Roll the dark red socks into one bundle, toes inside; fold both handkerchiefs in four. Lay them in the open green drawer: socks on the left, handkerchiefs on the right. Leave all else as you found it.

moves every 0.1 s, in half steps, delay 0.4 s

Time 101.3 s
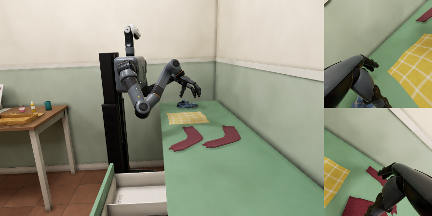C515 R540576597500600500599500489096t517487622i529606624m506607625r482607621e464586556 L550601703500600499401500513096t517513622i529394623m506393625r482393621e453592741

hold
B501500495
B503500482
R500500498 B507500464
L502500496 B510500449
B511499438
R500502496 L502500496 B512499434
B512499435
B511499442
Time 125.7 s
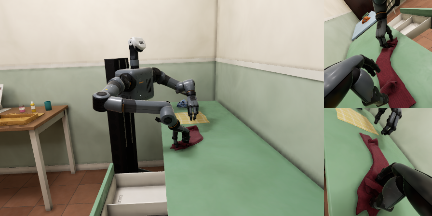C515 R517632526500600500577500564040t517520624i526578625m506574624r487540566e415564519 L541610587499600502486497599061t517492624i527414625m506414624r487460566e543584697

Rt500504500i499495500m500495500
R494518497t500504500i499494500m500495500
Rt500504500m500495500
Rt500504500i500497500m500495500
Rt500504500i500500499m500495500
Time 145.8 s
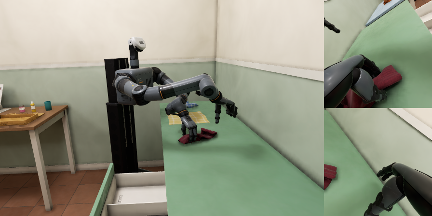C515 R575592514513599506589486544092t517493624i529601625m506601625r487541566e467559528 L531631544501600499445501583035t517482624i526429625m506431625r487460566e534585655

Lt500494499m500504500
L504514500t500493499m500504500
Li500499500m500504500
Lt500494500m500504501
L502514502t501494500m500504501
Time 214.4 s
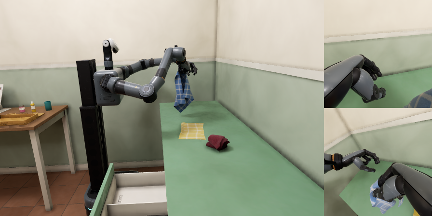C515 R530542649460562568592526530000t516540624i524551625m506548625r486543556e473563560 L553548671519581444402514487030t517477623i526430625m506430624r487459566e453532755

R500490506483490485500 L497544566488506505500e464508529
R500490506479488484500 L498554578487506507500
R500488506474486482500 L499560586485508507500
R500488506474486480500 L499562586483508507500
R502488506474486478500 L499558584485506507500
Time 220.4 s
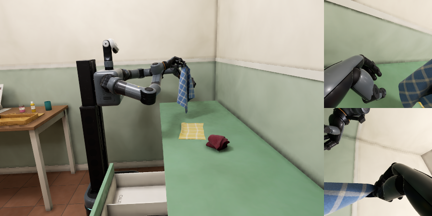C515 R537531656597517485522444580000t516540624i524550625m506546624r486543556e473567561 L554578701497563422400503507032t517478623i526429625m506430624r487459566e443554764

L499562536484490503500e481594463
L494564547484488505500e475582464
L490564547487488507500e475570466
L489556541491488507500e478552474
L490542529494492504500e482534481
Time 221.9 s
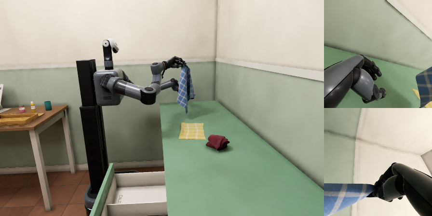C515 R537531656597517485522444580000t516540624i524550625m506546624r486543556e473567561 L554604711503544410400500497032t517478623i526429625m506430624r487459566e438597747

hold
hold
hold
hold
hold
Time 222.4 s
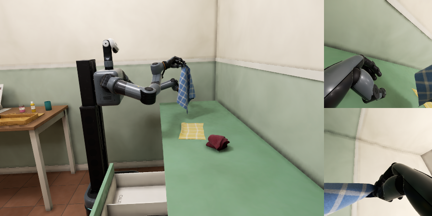C515 R537531656597517485522444580000t516540624i524550625m506546624r486543556e473567561 L554604711503544410400500497032t517478623i526429625m506430624r487459566e438597747

hold
hold
hold
hold
hold
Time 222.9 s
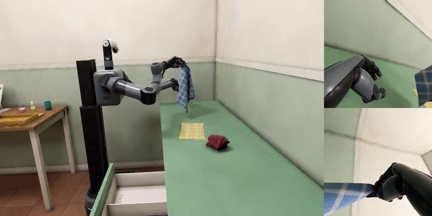C515 R537531656597517485522444580000t516540624i524550625m506546624r486543556e473567561 L554604711503544410400500497032t517478623i526429625m506430624r487459566e438597747

hold
hold
hold
hold
hold
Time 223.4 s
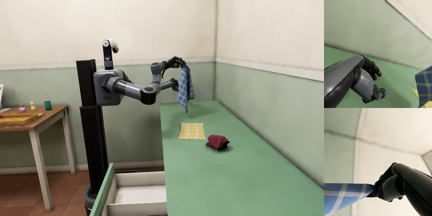C515 R537531656597517485522444580000t516540624i524550625m506546624r486543556e473567561 L554604711503544410400500497032t517478623i526429625m506430624r487459566e438597747

hold
hold
hold
hold
hold
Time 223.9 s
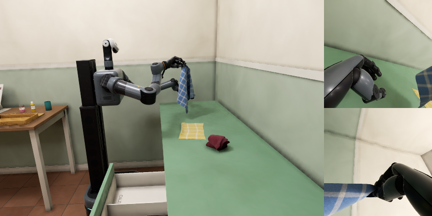C515 R537531656597517485522444580000t516540624i524550625m506546624r486543556e473567561 L554604711503544410400500497032t517478623i526429625m506430624r487459566e438597747

hold
hold
hold
hold
hold
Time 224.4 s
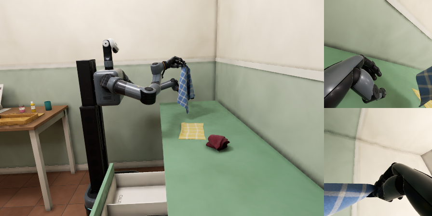C515 R537531656597517485522444580000t516540624i524550625m506546624r486543556e473567561 L554604711503544410400500497032t517478623i526429625m506430624r487459566e438597747

hold
L493494489500506500500t500503500i500497500m500497500
L488488473500512500500t500504500i500496500m500495500
L483484459500518500500
L478478450498524502500
L473472438498530502500
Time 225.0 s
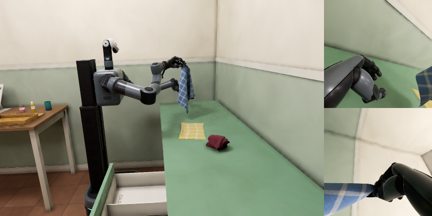C515 R537531656597517485522444580000t516540624i524550625m506546624r486543556e473567561 L554604711502544410400500497032t517478623i526429625m506429624r487459566e438597747

L470470432498532500500
L468470428498534500500
L468472432498532500500
L475474442498528500500
L480478451498524502500
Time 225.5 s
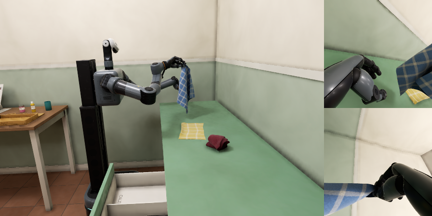C515 R537531656597517485522444580000t516540624i524550625m506546624r486543556e473567561 L547598697482543411402500519040t517481623i526425625m506425624r487459566e442596745

L483486463498516502500
L488490475500510500500
L493494489500506500500
hold
hold
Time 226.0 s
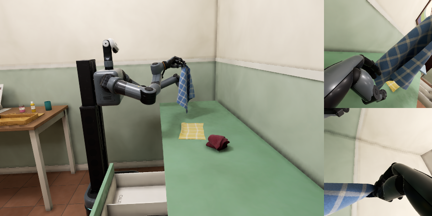C515 R537531656597517485522444580000t516540624i524550625m506546624r486543556e473567561 L539592681460541418410499544040t517481623i526425625m506425624r487459566e449593741

hold
hold
hold
hold
hold
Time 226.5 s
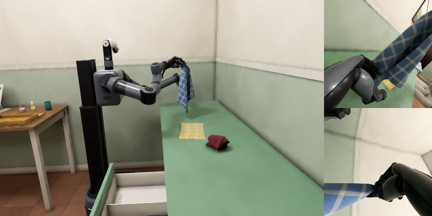C515 R537531656597517485522444580000t516540624i524550625m506546624r486543556e473567561 L538591679457541420412499547040t517481623i526425625m506425624r487459566e450593740

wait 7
L495482490500494498500
L492464481500488498500
L488456475500484500500
L488456471498482500500
L491468467498488500500
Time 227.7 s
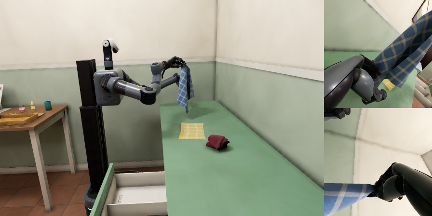C515 R537531656597517485522444580000t516540624i524550625m506546624r486543556e473567561 L538590679457541419412500547040t517481623i526425625m506425624r487459566e450593740

L497484464498494500500
L501494462
L499500464
L498504472500504500500
L501506482500508500500
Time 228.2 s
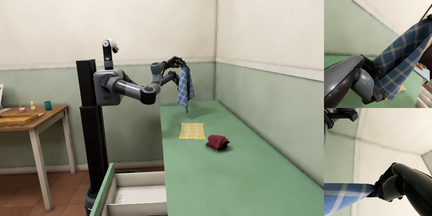C515 R537531656597517485522444580000t516540624i524550625m506546624r486543556e473567561 L535580671468541414406500535040t517481623i526425625m506425624r487459566e446595742

L501510492500510500500
L502512496500510500500
L502512498500510500500
L502510498500512500500
L502510500500512500500
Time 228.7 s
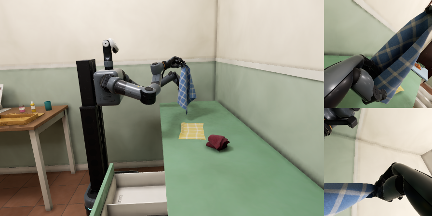C515 R537531656597517485522444580000t516540624i524550625m506546624r486543556e473567561 L536581663465540415408500538040t517481623i526425625m506425624r487459566e448595739

L502512498500512500500
L500514498502510500500
L500510498500510500500
L500510500500510500500
L502510500500510500500
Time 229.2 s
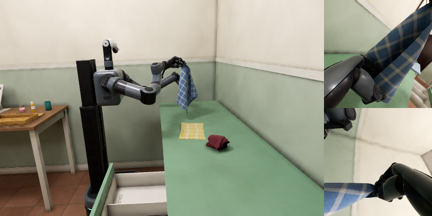C515 R537531656597517485522444580000t516540624i524550625m506546624r486543556e473567561 L536584663456540420412500548040t517481623i526425625m506425624r487459566e452594736

hold
hold
hold
hold
hold
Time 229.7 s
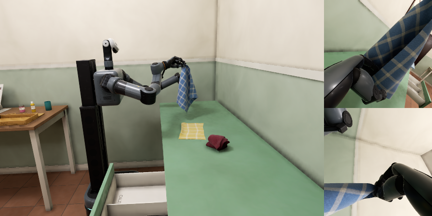C515 R537531656597517485522444580000t516540624i524550625m506546624r486543556e473567561 L536587663449540424417500556040t517481623i526425625m506425624r487459566e455592733

hold
hold
hold
hold
hold
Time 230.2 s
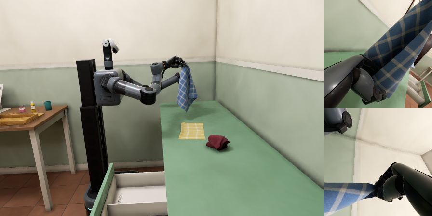C515 R537531656597517485522444580000t516540624i524550625m506546624r486543556e473567561 L536587663449540424417500556040t517481623i526425625m506425624r487459566e455592733

hold
hold
hold
hold
hold
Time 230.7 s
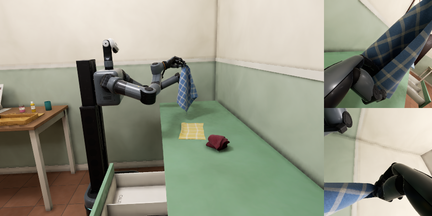C515 R537531656597517485522444580000t516540624i524550625m506546624r486543556e473567561 L536587663449540424417500556040t517481623i526425625m506425624r487459566e455592733

hold
hold
hold
hold
hold
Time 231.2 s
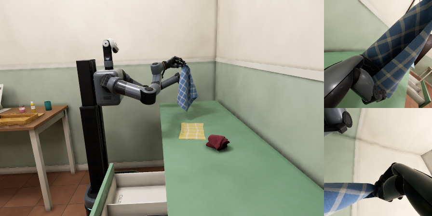C515 R537531656597517485522444580000t516540624i524550625m506546624r486543556e473567561 L536587663449540424417500556040t517481623i526425625m506425624r487459566e455592733

hold
hold
hold
hold
hold
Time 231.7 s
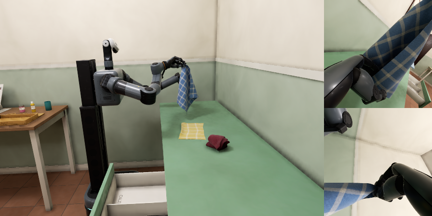C515 R537531656597517485522444580000t516540624i524550625m506546624r486543556e473567561 L536587663449540424417500556040t517481623i526425625m506425624r487459566e455592733

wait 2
L502502500
L504506500t500497500i500503500m500502500
L504504500t500495500i500505500m500504500
hold
Lt500496500i500505500m500504500
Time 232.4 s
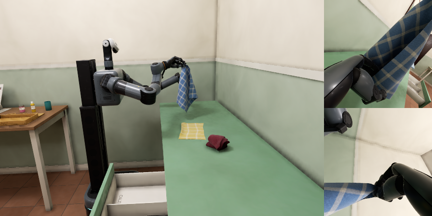C515 R537531656597517485522444580000t516540624i524550625m506546624r486543556e473567561 L536587663449540424417500556040t517481623i526425625m506425624r487459566e455592733

Lt500497500i500505500m500504500
Lt500497500i500505500m500504500
Lt500497500i500505500m500504500
Lt500497500i500505500m500504500
Lt500497500i500505500m500504500
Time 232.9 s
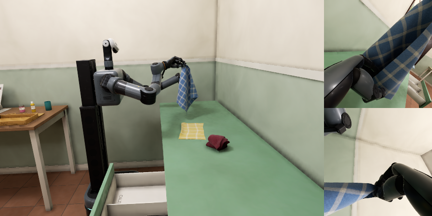C515 R537531656597517485522444580000t516540624i524550625m506546624r486543556e473567561 L537588663449540424417500556029t517476623i525431625m506429624r487459566e456592733

Lt500497500i500505500m500504500
Lt500496500i500505500m500504500
Lt500496500i499505500m500504500
Lt500496500i499506500m500504500
Lt500496500i499506499m500504500
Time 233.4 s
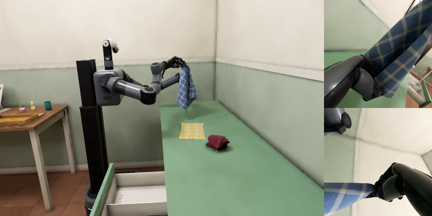C515 R537531656597517485522444580000t516540624i524550625m506546624r486543556e473567561 L537588663449540424417500556018t517472623i525439625m506436624r487459566e456592733

Lt500496500i499506499m500504500
Lt500496500i500505499m500504500
Lt500496500i500504500m500504500
Lt500495500m500504500
Lt500494500m500504500
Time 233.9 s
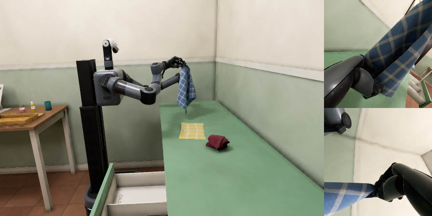C515 R537531656597517485522444580000t516540624i524550625m506546624r486543556e473567561 L537588663449540424417500556005t517466623i524448624m506442624r487459566e456592733

Lt500493499m500505500
Lt500497499m500505500
Lt500495498i500503499m500501499
Lt501486496i499507498m500504498r500500499
Lt502478493i499510496m500507496r500500497
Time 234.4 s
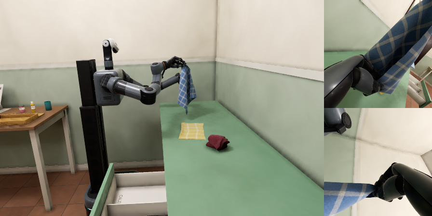C515 R537531656597517485522444580000t516540624i524550625m506546624r486543556e473567561 L537588663449540424417500556000t517464625i524449625m506447625r487459566e456592733

Lt503474491i499513495m500509495
Lt503474490i499513495m500509495r500500497
Lt503474490m500510495r500500497
Li499514494
Lr500500497
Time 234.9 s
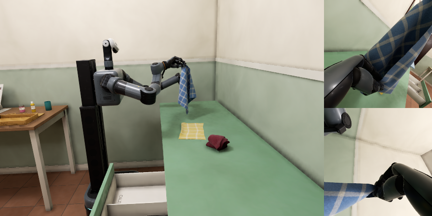C515 R537531656597517485522444580000t516540624i524550625m506546624r486543556e473567561 L537588663449540424417500556000t517463625i524449625m506450625r487459564e456592733

hold
Lr500499497
hold
Lr500499498
Lr500499498
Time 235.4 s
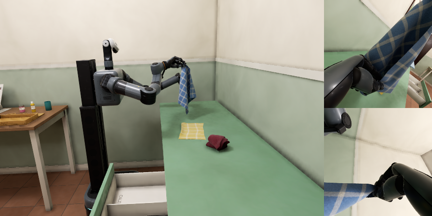C515 R537531656597517485522444580000t516540624i524550625m506546624r486543556e473567561 L537588663449540424417500556000t517462624i524447626m506450625r487459560e456592733

hold
Lr500499499
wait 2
R496500496502502504500 L495496506504500498500
R492500495505502510500 L489490515510498495500
R485498493507504517500 L484482523516494495500
R481498490510506521500 L480478530518492495500
R479500488510508527500 L477472536521492492500
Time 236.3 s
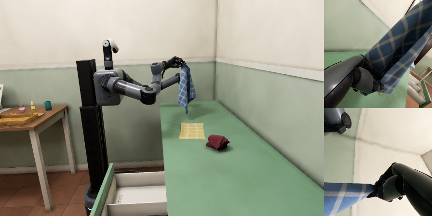C515 R537531656597517485522444580000t516540624i524550625m506546624r486543556e473567561 L537588663449540424417500556000t517462624i524447626m506450625r486457556e456592733

R479500484510508529500 L475470538525492490500
R477500484513508531500e509486511 L473470540525490490500
R477500484513510531500 L471470540525490492500e476472548
R477500484511510531500 L471468540525490492500
R479504486511508531500 L473470540527490490500
